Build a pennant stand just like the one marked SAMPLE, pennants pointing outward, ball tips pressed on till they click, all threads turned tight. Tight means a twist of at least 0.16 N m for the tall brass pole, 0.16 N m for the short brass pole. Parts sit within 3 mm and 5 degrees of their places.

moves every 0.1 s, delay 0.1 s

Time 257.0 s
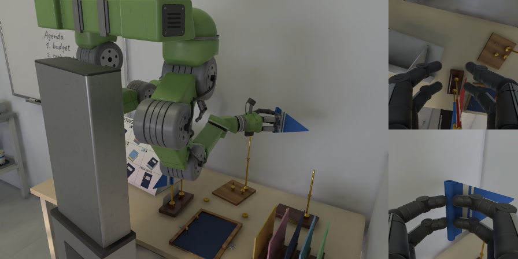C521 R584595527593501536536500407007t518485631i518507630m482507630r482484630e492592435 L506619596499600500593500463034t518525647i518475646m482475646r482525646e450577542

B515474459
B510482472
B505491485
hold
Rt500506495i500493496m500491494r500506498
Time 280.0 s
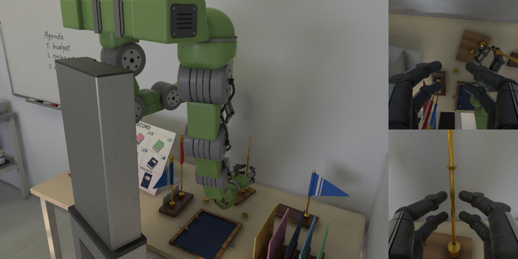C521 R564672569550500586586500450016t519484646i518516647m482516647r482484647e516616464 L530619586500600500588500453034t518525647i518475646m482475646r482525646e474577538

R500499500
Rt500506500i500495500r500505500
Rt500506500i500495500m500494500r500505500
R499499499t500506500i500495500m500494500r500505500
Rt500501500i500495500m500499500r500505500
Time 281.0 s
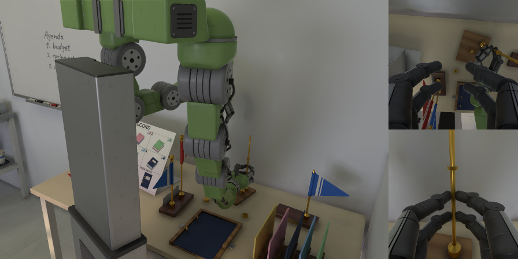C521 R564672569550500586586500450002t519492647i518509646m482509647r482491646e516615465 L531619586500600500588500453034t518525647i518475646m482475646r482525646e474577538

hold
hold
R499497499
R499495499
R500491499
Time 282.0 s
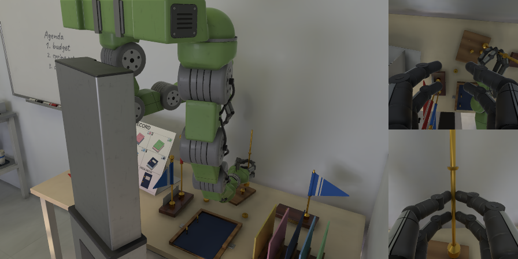C521 R565663568554500584584500446002t519492646i518509646m482509647r482491646e514616458 L530619586500600500588500453034t518525647i518475646m482475646r482525646e474577538

R528476467500521500500e495491487
R535482459500527500500e498490495
R539493454500530500500e501493504
R540502453501531499500
R538510457501529499500
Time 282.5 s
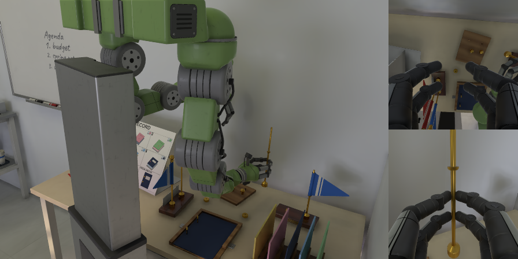C521 R583655549583500556556500417002t519492646i518509646m482509647r482491646e512612452 L530618586500600500588500453034t518525647i518475646m482475646r482525646e474577538

R533514463500526500500
R523513473500519500500
R514508482500512500500
R506504490500506500500
R502501495500503500500
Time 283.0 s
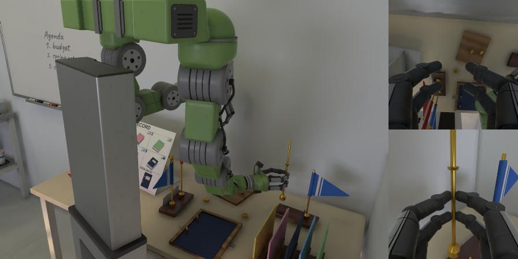C521 R596661534596500526526500404002t519492646i518509646m482509647r482491646e515613460 L531619586500600500588500453034t518525647i518475646m482475646r482525646e474577538

hold
hold
R500500497
R502501494499500500500
R503503488
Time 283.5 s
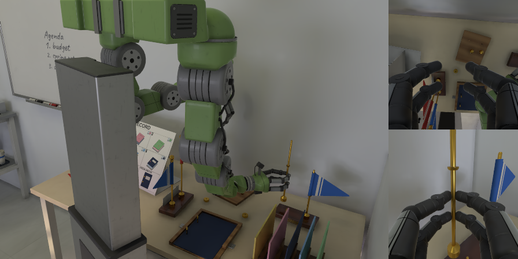C521 R597661533597500525525500403002t519492646i518509646m482509647r482491646e516613461 L531619586500600500588500453034t518525647i518475646m482475646r482525646e474577538

R504505484499500501500
R504506485499500501500
R503506489499500500500
R501506494
R500504498
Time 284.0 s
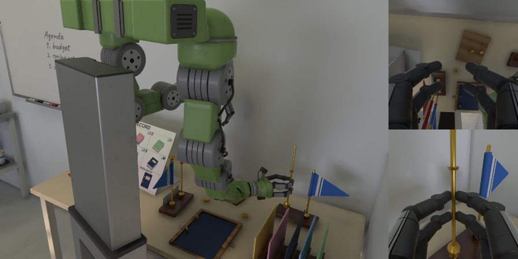C521 R599665527597501525525498403002t519492646i518509646m482509647r482491646e516613457 L530618586500600500588500453034t518525647i518475646m482475646r482525646e474577538

hold
hold
hold
hold
R499500499
R499502499
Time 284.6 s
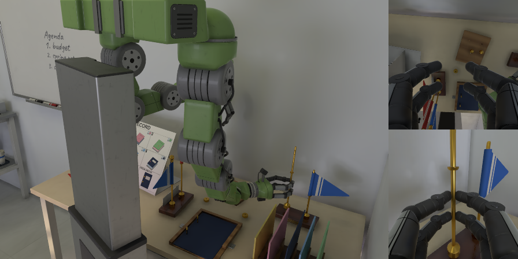C521 R599665527597501525525498403002t519492646i518509646m482509647r482491646e516614458 L531619586500600500588500453034t518525647i518475646m482475646r482525646e474577538

R499503499
R499503499
R499503499
R499502499t500507498
R499502499
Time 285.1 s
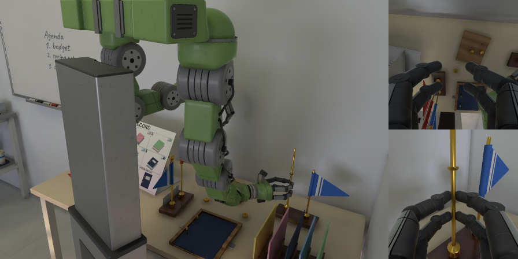C521 R599667527597501525525498403002t519492646i518509646m482509647r482491646e516614459 L531619586500600500588500453034t518525647i518475646m482475646r482525646e474577538

R499503498
hold
hold
hold
R498499499
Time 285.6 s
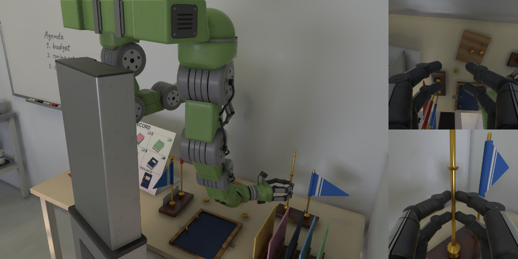C521 R599668527597501525525498403002t519491647i518509646m482509647r482491646e517614460 L531619586500600500588500453034t518525647i518475646m482475646r482525646e474577538

hold
Rt500504498i500494498m500494498r500505498
Rt500501500i500499500m500499500r500501500
Rt500499500i500501500m500501500r500499500
Rt500498500i500502500m500502500r500499500
Rt500498499i500502499m500502499r500498499
Rt500497499i500503499m500503499r500497499
Rt500492500i500508500m500508500r500492500
Rt500492500
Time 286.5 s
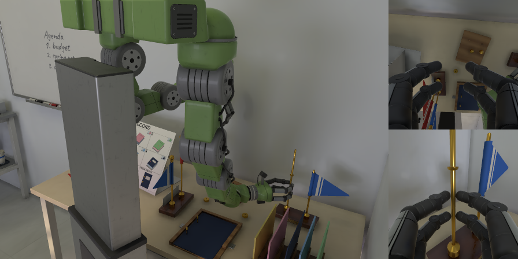C521 R599668527597501525525498403008t519488647i518512646m482512646r482488646e517614460 L530619586500600500588500453034t518525647i518475646m482475646r482525646e474577538

Ri500505501
hold
hold
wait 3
R495499498
R490498497500500501500
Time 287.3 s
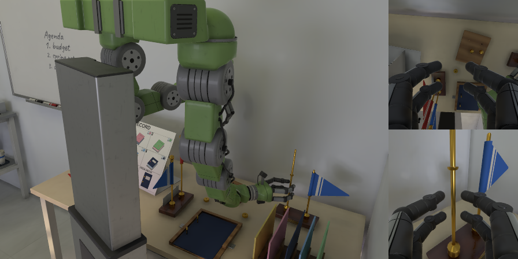C521 R599668527597501525525498403023t519480647i518519647m482519647r482481647e517614460 L531619586500600500588500453034t518525647i518475646m482475646r482525646e474577538

R482493495500500503500
R476485493501501506500
R476468491502503514500
R481451492504506521500e484479461
R486439494506508528500
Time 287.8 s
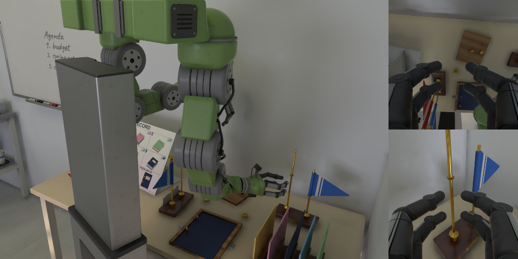C521 R589660524596515523522503403023t519480647i518519647m482519647r482481647e511612448 L531619586500600500588500453034t518525647i518475646m482475646r482525646e474577538

R489435495507510533500
R492437499508513536500
R495442503508515537500e511469523
R501448509508517537500e521475540
R508453513507518537500e533476552
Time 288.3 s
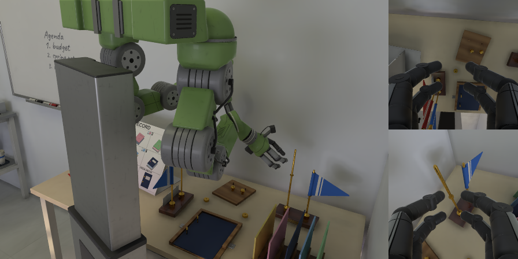C521 R584631523574566510495521402023t519480647i518519647m482519647r482481647e509596443 L530619586500600500588500453034t518525647i518475646m482475646r482525646e474577538

R516461515506518537500e545471557
R522469514506518537500e553461554
R526478509504519536500
R527486504503517533500
R521492500502513525500
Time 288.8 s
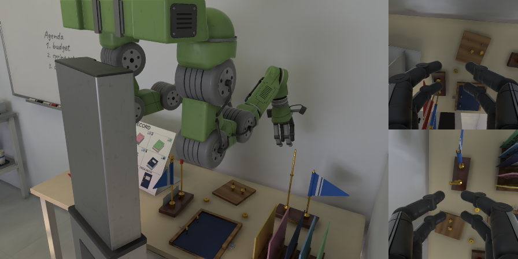C521 R592617530521598500453510412023t519480647i518519647m482519647r482481647e530579469 L531619586500600500588500453034t518525647i518475646m482475646r482525646e474577538

R513495498501509517500
R504498497501505509500
hold
R498499499
hold
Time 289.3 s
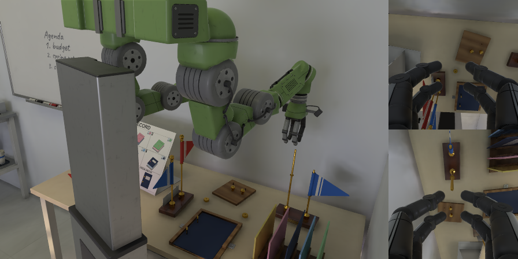C521 R596615530500600500442500418023t519480647i518519647m482519647r482481647e544566475 L531618586500600500588500453034t518525647i518475646m482475646r482525646e474577537

R500501500t500501500i500498500m500498500r500501500
R499507500i500499500m500499500
R499514501
R498525501t500501500
R498532500
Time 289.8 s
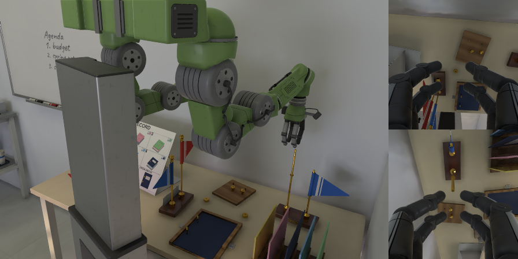C521 R596619531500600500442500418021t519481647i518518647m482518647r482481647e544568475 L531619586500600500588500453034t518525647i518475646m482475646r482525646e474577537

R498533499e500523500 Le501499501
R499527499
R499519499
R499511499
R499505499
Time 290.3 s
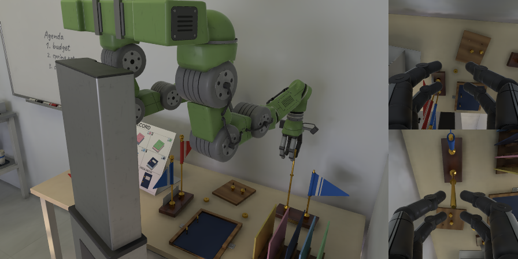C521 R596633531500600500442500418020t519482647i518518647m482518647r482482647e543577475 L531619586500600500588500453034t518525647i518475646m482475646r482525646e474576537

R499501499
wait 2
R499499498t500505500i500494500m500494500r500505500
hold
R500499498t500505500i500494500m500494500r500505500
Rt500505500i500494500m500494500r500505500
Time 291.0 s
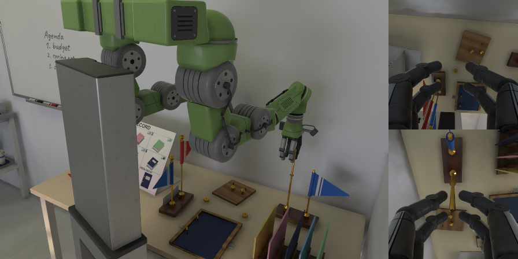C521 R596634530500600500442500418013t519486647i518515647m482514647r482485647e543578474 L531619586500600500588500453034t518525647i518475646m482475646r482525646e474576537

Rt500505500i500494500m500494500r500505500
Rt500505500i500494500m500494500r500505500
Rt500500499i500499500m500494500r500505500
Rt500500499i500499499r500505500
Rt500504499i500495498m500497499r500502499
